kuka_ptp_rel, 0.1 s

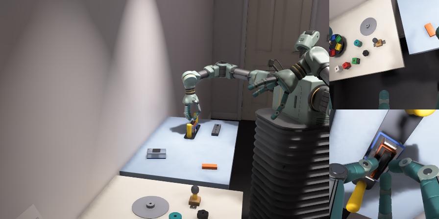R joints 103 67 -107 97 -114 104 -154, 455 -420 896, -6 4 -100, 87 -49 -7, 15, tips 0 -18 147, 12 9 145, -11 9 145. L joints 100 64 -45 140 -129 117 -72, 412 245 1177, 74 -23 -63, -31 -95 -2, 142, tips 0 82 147, 71 -41 147, -71 -41 147. Torso joints 303. Base. Camera 1034 1256 1483, -23 -93 -29, -97 24 -1

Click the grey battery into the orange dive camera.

R: PTP_REL {A1 -0.03, A2 0.02, A3 0.04, A4 0.16, A5 -0.11, A6 -0.06, A7 0.19}
R: GRIP(21.0)
